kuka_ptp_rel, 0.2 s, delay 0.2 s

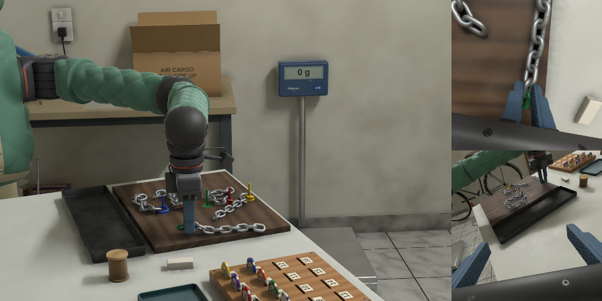R joints 49 43 -26 129 -102 65 9, 687 -111 186, 46 80 -39, 85 -53 -7, 110. L joints 91 27 -83 52 -94 96 96, 1045 275 24, -1 0 -100, 94 -33 -1, 13. Torso joints 444. Camera 2372 -289 617, -86 42 -29, 45 89 -2

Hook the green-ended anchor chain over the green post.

L: PTP_REL {A1 2.50, A2 -3.17, A3 -2.88, A4 -1.88, A5 -0.84, A6 6.74, A7 -12.48}
L: GRIP(0.0)
